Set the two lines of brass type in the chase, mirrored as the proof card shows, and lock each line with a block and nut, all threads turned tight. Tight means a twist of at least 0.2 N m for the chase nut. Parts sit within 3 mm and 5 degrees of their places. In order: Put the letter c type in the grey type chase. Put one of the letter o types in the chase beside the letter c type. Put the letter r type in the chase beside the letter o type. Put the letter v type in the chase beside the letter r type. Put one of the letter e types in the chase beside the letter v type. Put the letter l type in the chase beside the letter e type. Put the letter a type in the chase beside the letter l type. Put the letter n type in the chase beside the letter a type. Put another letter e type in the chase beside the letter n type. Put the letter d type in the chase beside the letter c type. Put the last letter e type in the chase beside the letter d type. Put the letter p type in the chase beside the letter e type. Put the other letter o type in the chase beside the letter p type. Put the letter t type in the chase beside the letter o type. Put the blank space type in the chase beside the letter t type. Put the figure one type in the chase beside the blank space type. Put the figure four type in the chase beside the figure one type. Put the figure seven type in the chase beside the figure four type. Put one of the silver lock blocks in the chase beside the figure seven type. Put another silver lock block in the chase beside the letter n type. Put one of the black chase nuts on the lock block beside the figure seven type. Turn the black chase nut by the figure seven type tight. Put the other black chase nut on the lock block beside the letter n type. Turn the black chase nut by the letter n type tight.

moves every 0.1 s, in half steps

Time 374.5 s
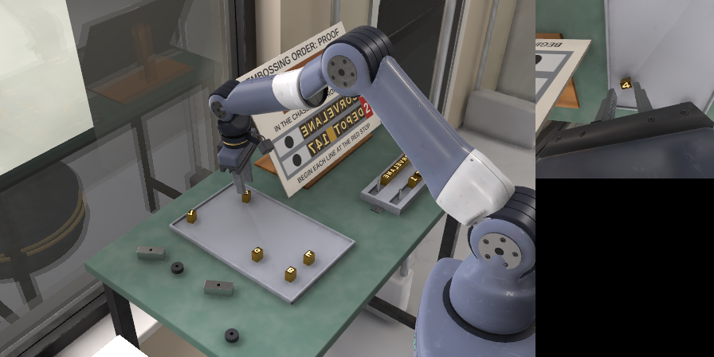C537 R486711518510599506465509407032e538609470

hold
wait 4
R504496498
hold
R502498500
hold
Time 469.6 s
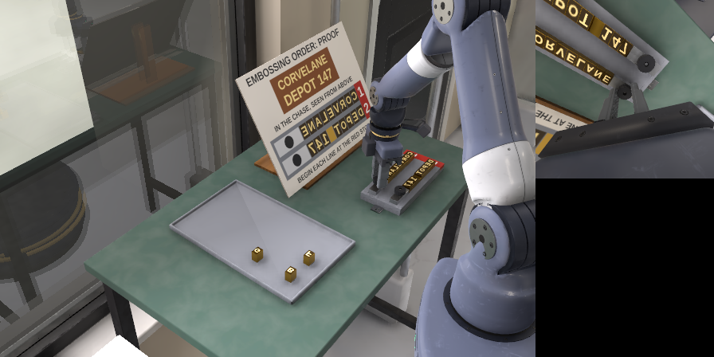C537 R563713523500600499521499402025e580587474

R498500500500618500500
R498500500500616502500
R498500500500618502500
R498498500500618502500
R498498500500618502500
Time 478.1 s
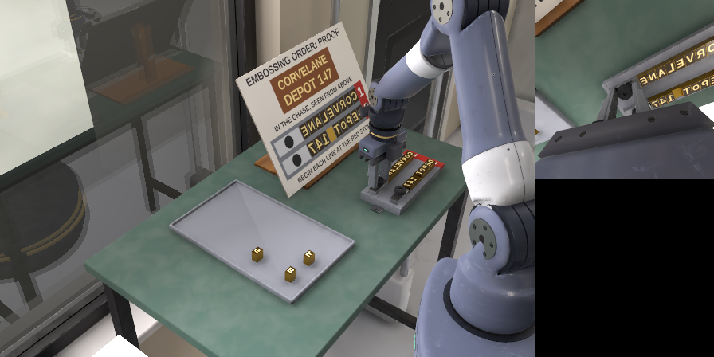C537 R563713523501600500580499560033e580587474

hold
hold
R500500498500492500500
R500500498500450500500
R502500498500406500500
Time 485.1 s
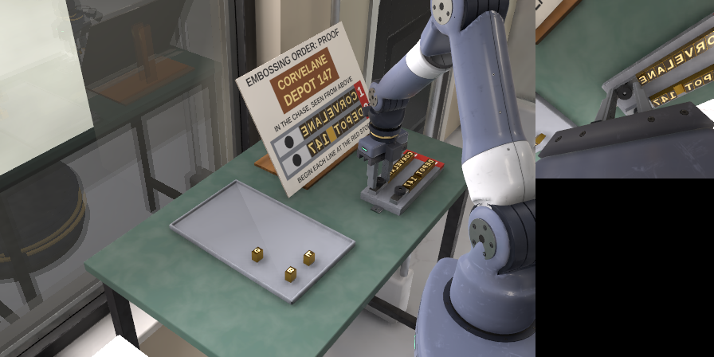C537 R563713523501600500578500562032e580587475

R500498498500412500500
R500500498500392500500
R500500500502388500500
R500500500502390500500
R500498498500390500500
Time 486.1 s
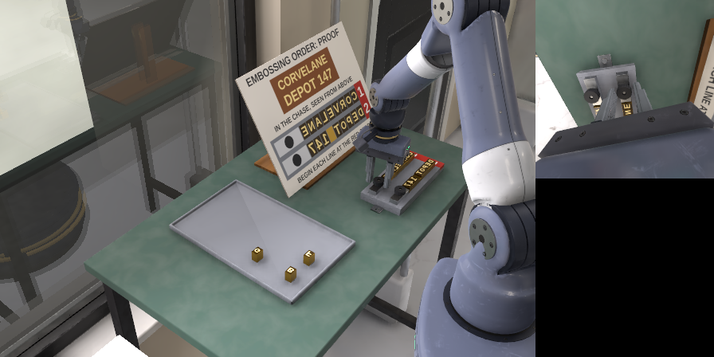C537 R563713523500600500413500549032e580587474

R500500498500388500500
R500498500500390500500
R500498500500390498500
R502500498500390498500
R500500498500398500500
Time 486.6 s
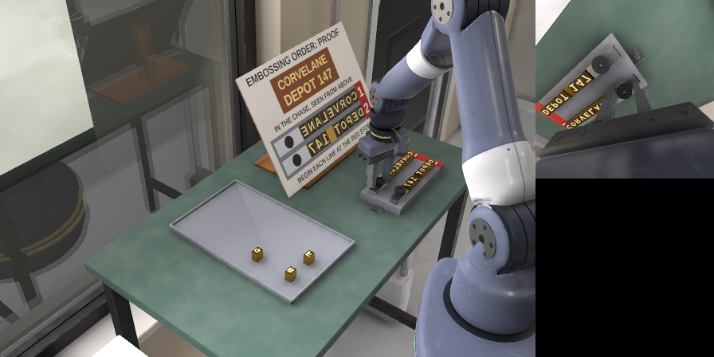C537 R563713523500600500415500448032e580587475

R500500498500438500500
R500498500500478500500
R500498500500496500500
hold
R500500498500500500489
hold
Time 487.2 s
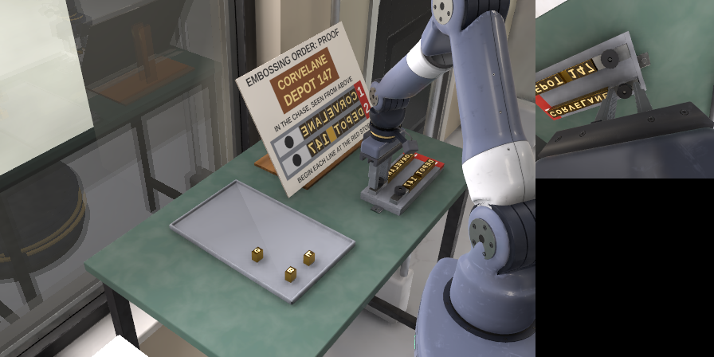C537 R563713523500600500433499426031e580587475

hold
hold
R500500498500508500500
R500500498500542500494
R500500498500580500500
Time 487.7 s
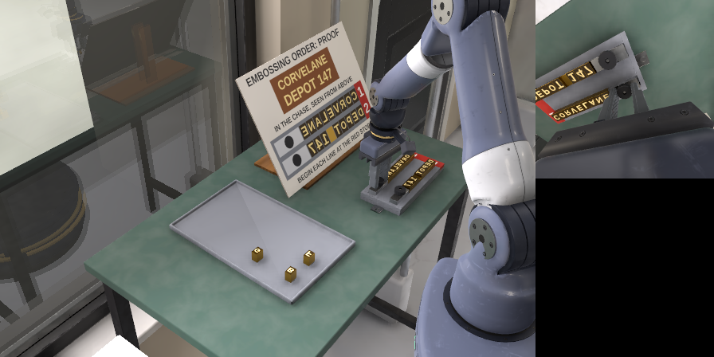C537 R563713523500600500423499436025e580587475

R500500498500596500500
R500500498500598500500
R500500498500598500500
R500500498500600502500
R500500498500600502500
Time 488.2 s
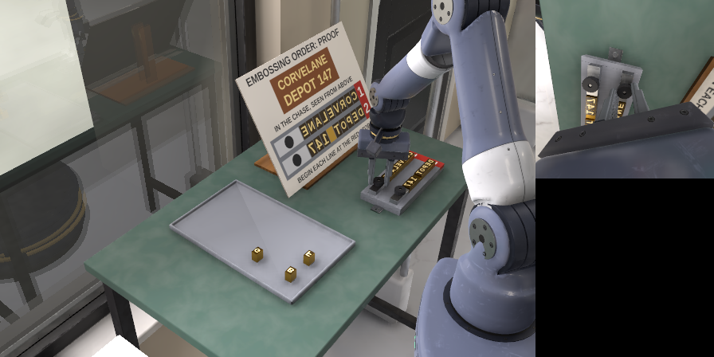C537 R563713523500600500401500514025e580587475

R500500498500598502500
R498500498500598502500
R498500498500596502500
R498500498500576500500
R498500500500556500500
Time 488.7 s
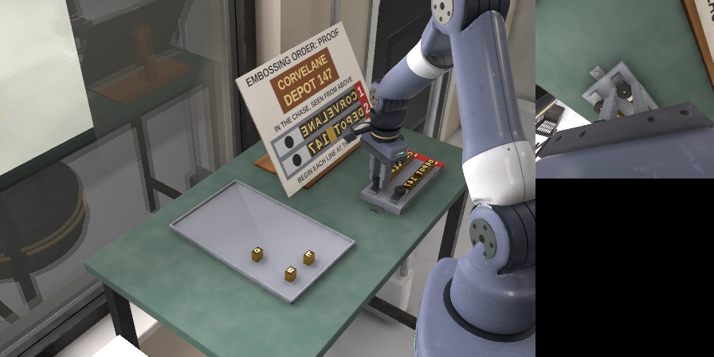C537 R563713523500600500454500589025e580587474

R498500500500546502500
R498500500500544502500
R498500500502542500500
R498500500502542500500
R498500500500542502500
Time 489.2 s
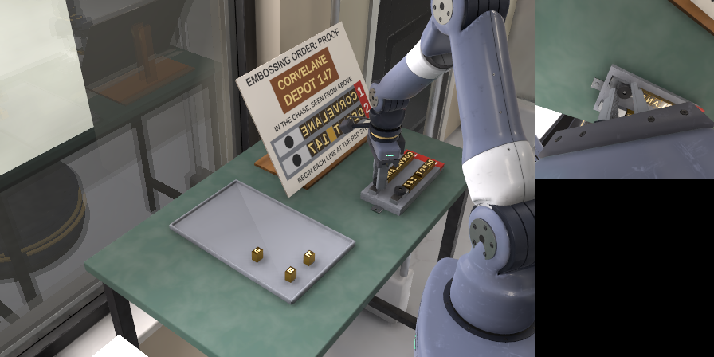C537 R564713523501600500495500600025e580587474

R498500500500542502500
R498500500500542500500
R498500500500542500500
R498500500502532502500
R498500500502520502500
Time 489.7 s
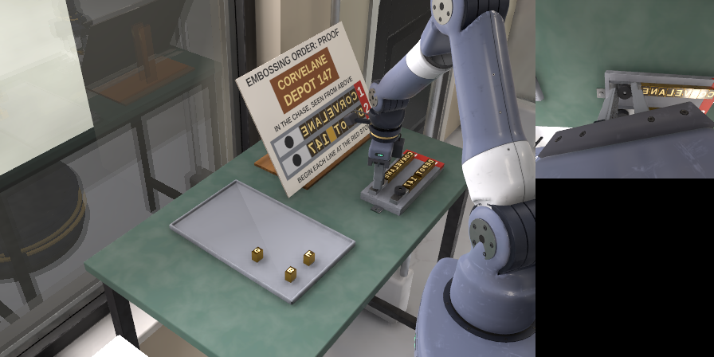C537 R563713523500600500532500595025e580587474

R500500500500516500500
R500500500500514500500
R500500500500514500500
R500500500500516500500
R500500500500528500500
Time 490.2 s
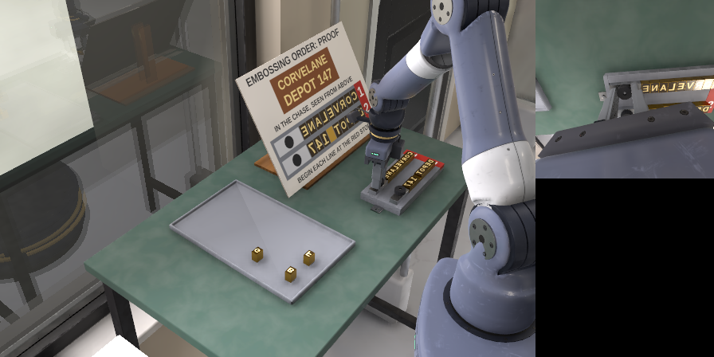C537 R563713523500600500545500589025e580587475

R500500500500536500500
R500500500500490500500
hold
hold
hold
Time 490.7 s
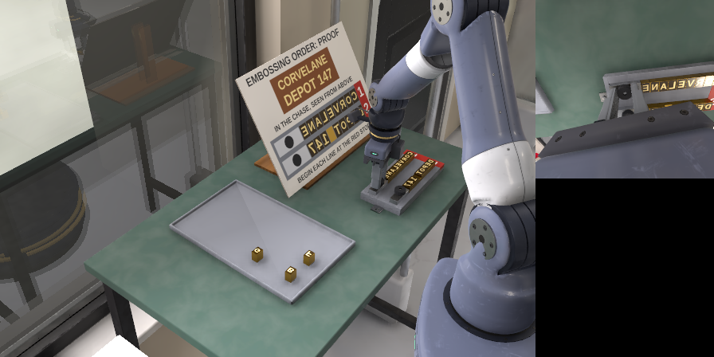C537 R563713523500600500547500588025e580587475

hold
R500498500500498500490
R500498500502502500500
R500498500502518500500
R500498500500534500500
R500498500500538500500
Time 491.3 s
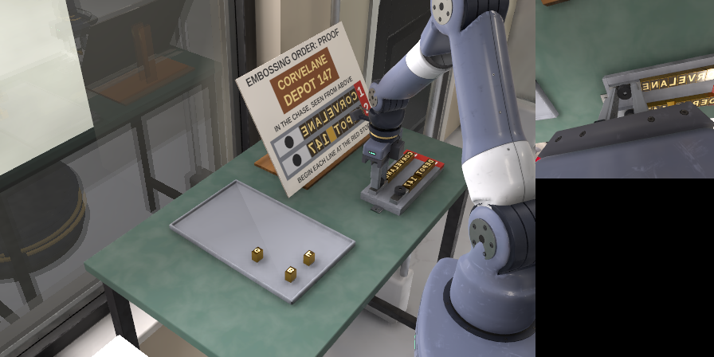C537 R563713523500600500557500582024e579587475

R500498500502532502500
R502498500502518502500
R502498500500508500500
hold
hold
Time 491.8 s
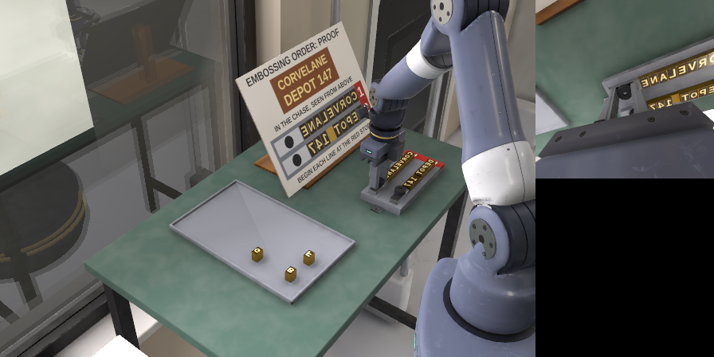C537 R563713523500600500569500573024e580587475

R500498500500510500500
R500498500500518500500
R500498500500520500500
R502498498500516500500
hold
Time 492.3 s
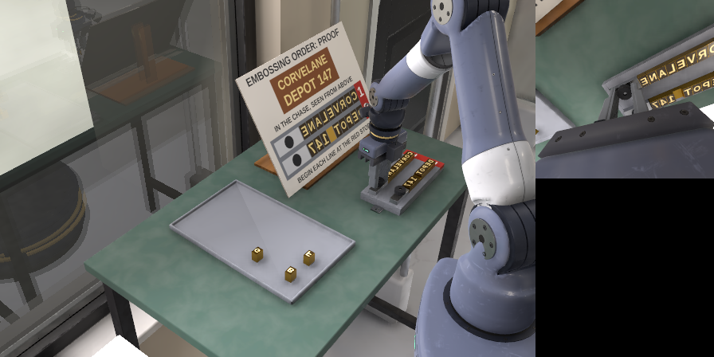C537 R563713523500600500577500564024e580587475

hold
R502480498
R504456500500502500526
R518422507502496500500
R533402516502490500500
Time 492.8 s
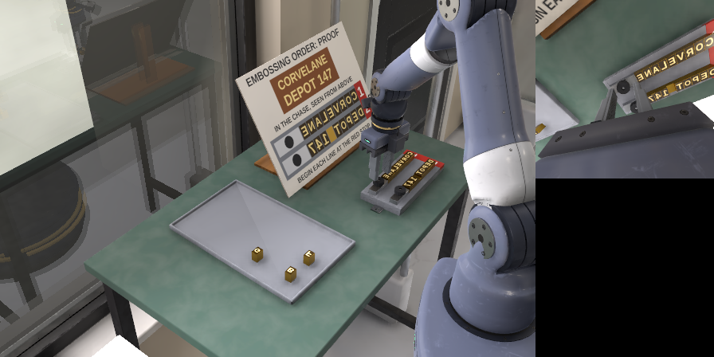C537 R565705524500600501576500564037e582583470

R549414523500484498500
R554428529498480498500
R551454527498482500500
R541482520500486500500
R525496511500490500500
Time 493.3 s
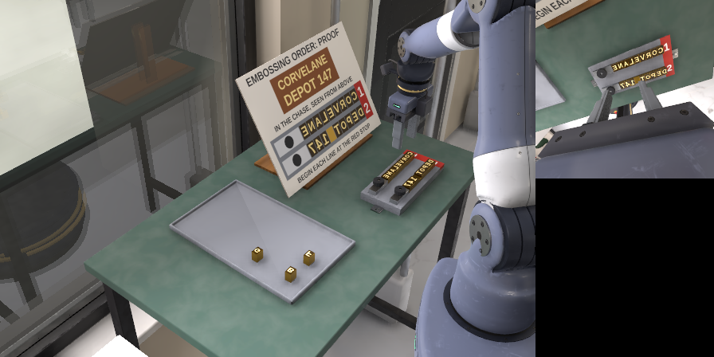C537 R577689531500600500566500575050e590579464

R512498505
hold
R500500500
hold
hold
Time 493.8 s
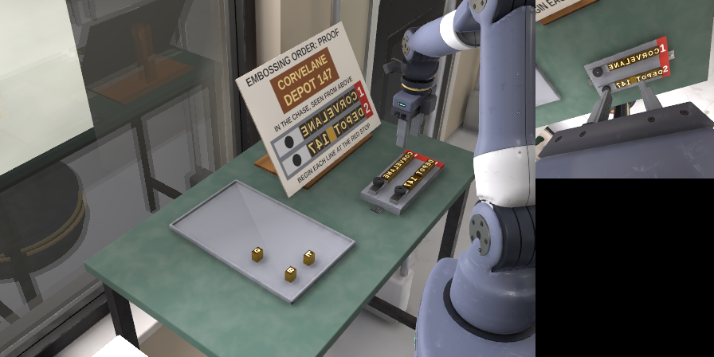C537 R579689532500600500564500577050e590579465

hold
hold
hold
hold
hold
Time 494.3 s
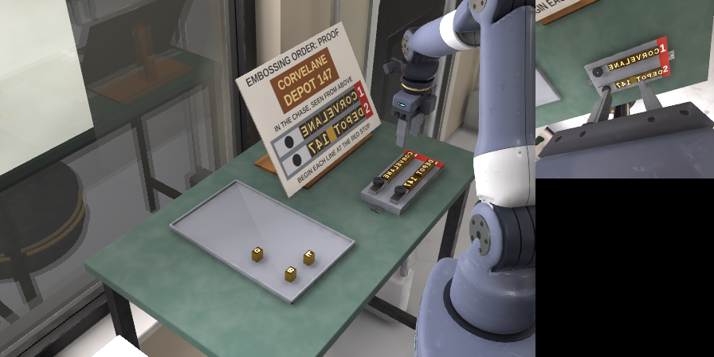C537 R579689532500600500564500577050e590579465

done
